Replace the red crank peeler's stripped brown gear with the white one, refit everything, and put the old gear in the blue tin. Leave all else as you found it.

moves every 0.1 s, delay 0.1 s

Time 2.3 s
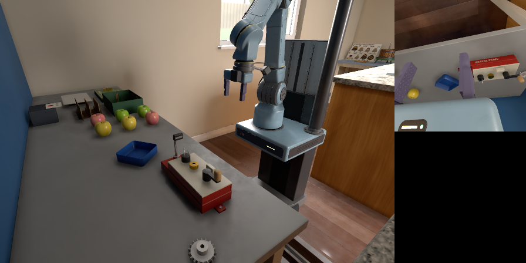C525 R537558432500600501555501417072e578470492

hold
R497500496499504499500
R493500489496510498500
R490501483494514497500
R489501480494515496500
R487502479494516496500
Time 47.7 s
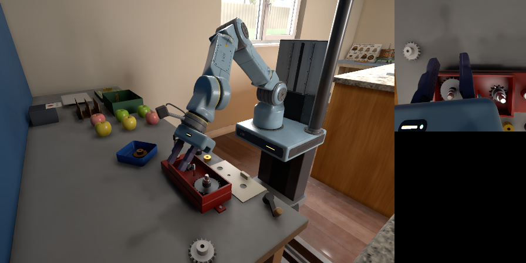C525 R484577359450574455433499574033e530507454

R527522460499497500500
R527526461
R524528463500498500500
R520527470500498500500
R515524478500498500500
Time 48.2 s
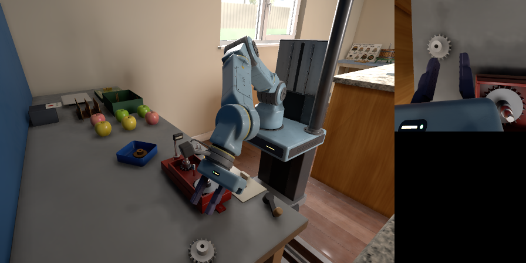C525 R498590337453574453430500571033e536522436

R509515487
hold
R500500500
hold
hold
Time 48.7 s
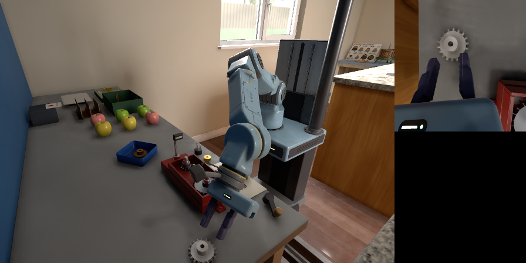C525 R502597331453574452428500570033e538529430

R496500496
R490501491
R487506488
R487510488
R492512490
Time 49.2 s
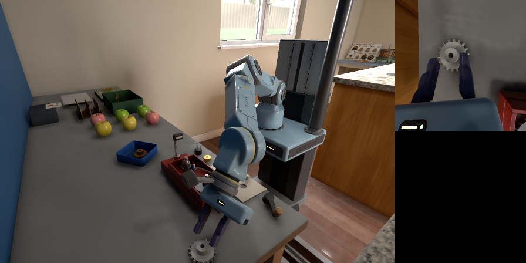C525 R498598327453574452428500570033e537534428

R497511495
R501507498
R502503498
hold
hold
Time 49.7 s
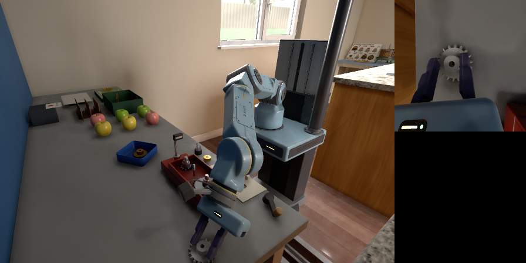C525 R497602325453574452428500570033e537541426

R500500500500500500480
hold
hold
hold
hold
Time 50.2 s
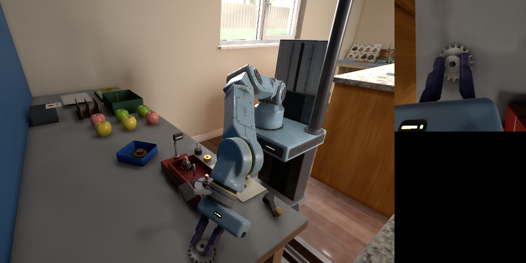C525 R497602324453574452428500570023e537541425

hold
hold
hold
R500488502
R500475507500501500500
R501464519500502500500
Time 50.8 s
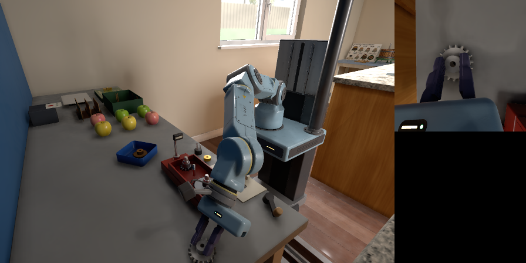C525 R497601325453574452428500570023e537540426

R502463531500503500500
R502467543500503500500
R502476549500503500500
R502483553500504500500e502452537
R504487553500504499500
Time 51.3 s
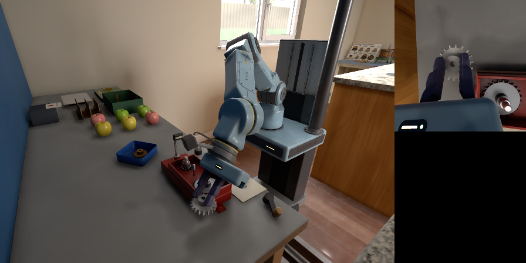C525 R498584343451574454432500573023e537514440

R503492556501504499500
R503495557501504500500
R502499555500503500500
R502503553500503500500
R502508544
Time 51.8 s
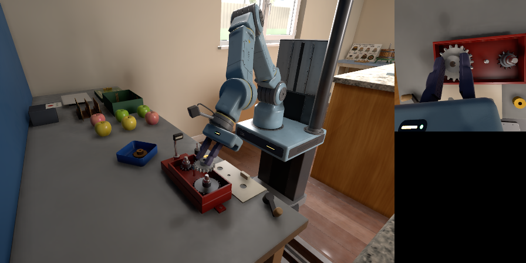C525 R500579372448574457436500577023e543494458

R502510532500502499500
R501508516
R500503505
hold
R500500500
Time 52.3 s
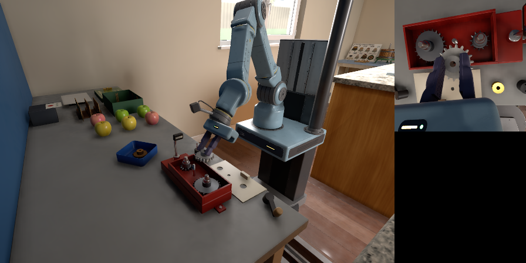C525 R501583387448574458439501579023e545489464

R499500499
R492500494501503501500e495506496
R485501489501505501500
R482503487500506500500
R484503488500505500500
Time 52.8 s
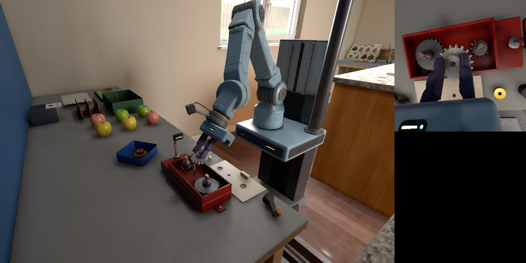C525 R496583384445574462443500582023e544491463

R490503493500503500500
R496503497
R500505500
R500508500
R501506500
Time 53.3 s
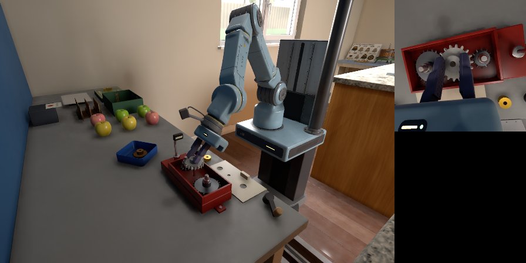C525 R493586381444574464446500584023e541495459

hold
hold
hold
R500507500
R500514500
R499517500
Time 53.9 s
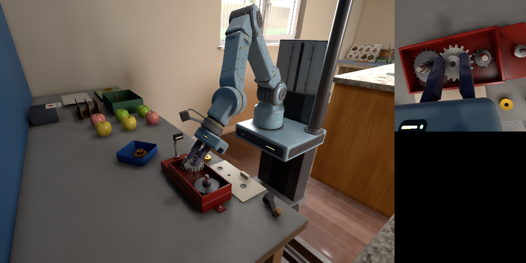C525 R493587381444574464446500584023e541496458

R500514500
R500517501
R500520501
R500521501
hold
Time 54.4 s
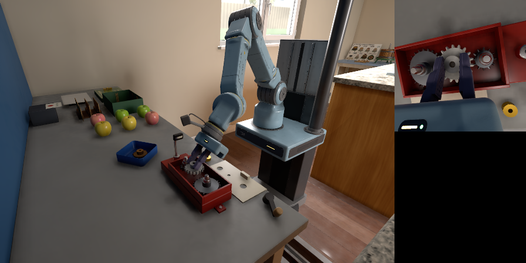C525 R493590381442572462445501584022e540497456

hold
R500517501
R500514500
R500513500503495498500
R499513500503491498500
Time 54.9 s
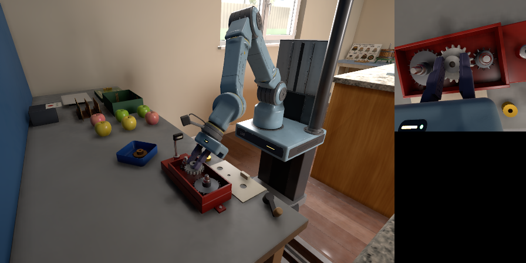C525 R493590381443573462445501583022e540497456

R499513500502498498500
R500513501502508498500
R501513502502513498500
R501513502502512498500
R500513501502503498500
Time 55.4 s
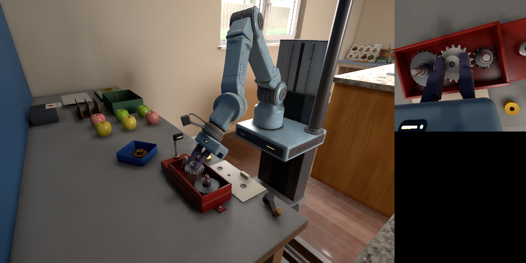C525 R493590381441573465450501587022e541497456

R499513500502494498500
R499517500502493498500
R499520500
R500521500
hold
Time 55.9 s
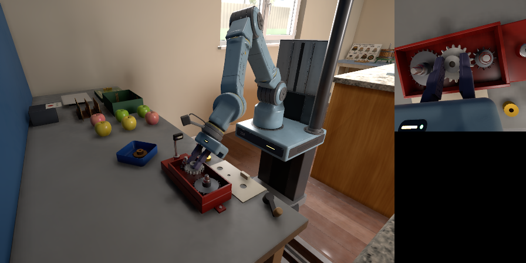C525 R493590381442572462447502585022e541497456

hold
R499517500
R499513500503498498500
R499513500503494498500
R499512499503490498500
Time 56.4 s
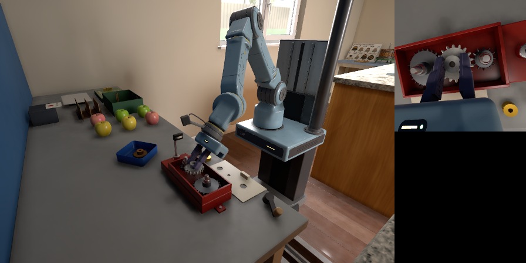C525 R493592381444573462445501583022e541497456

R499500499501488500500e488500510
R500499499500489500500
R499501500500499500500
R501500501500511500500
R501500501500517500500
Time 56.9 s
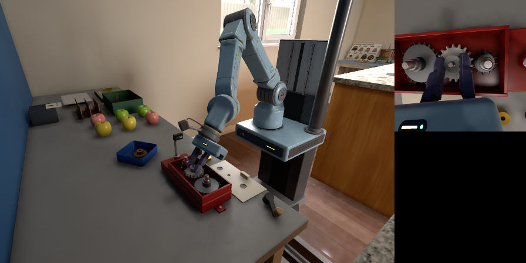C525 R493593381448574458436500577022e536498459

R501501502500517500500
R501501502500517500500
R501500501500515500500
R501500500500505500500
R500500500500493500500
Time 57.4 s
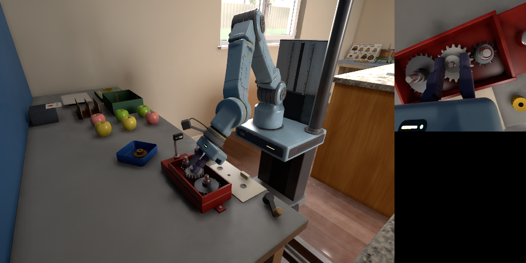C525 R493593382438574474461500592022e542499452

R499500499500487500500
R499501499500488500500
R500504499500493500500
R499507500
R500508500
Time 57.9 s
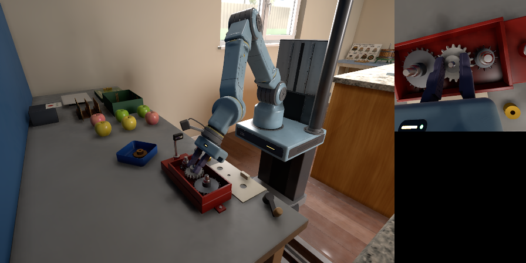C525 R493593381443574464447500585022e540498455

hold
hold
R500502500
R500497500501499499500
R499495499500494499500
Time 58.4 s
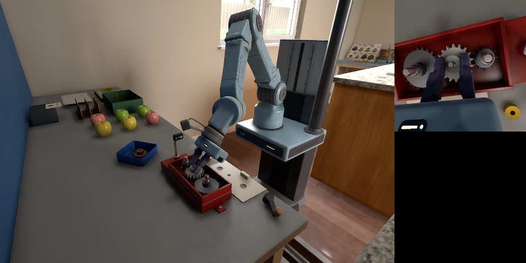C525 R493593381443574464446500584022e540498455

R499496499500490500500
R499499499500487500500
R500500498500487500500
R499503499500492500500
R500507500
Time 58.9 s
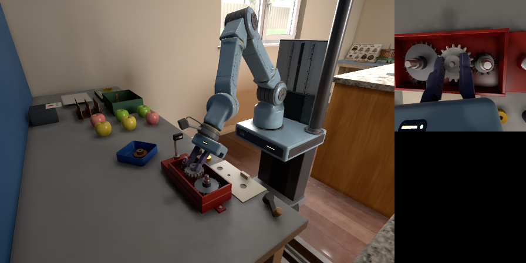C525 R493592381452575454431500572022e537497459

R500508500
R500508500
hold
hold
hold
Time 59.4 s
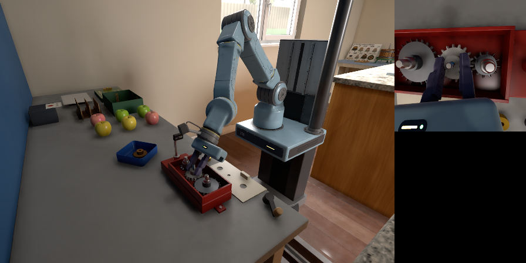C525 R493596381452575454430500572022e535499459

R500502500
R500503500
R499503500
hold
R500503500500500500500
hold
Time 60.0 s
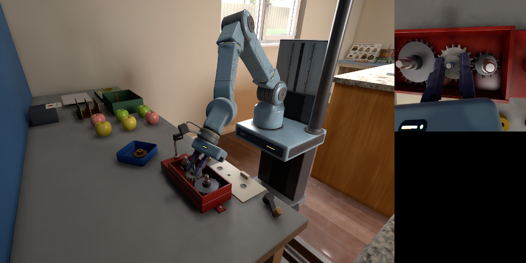C525 R493596380452574453430500572022e535500459

hold
R500503500500500500510
hold
hold
R500503500
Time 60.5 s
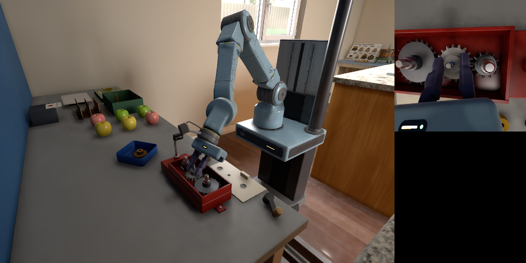C525 R493596381452574453430500572029e534500459

R500501500
R500493502
R503483504500501500500
R517472507500503500500
R532470509501504500509
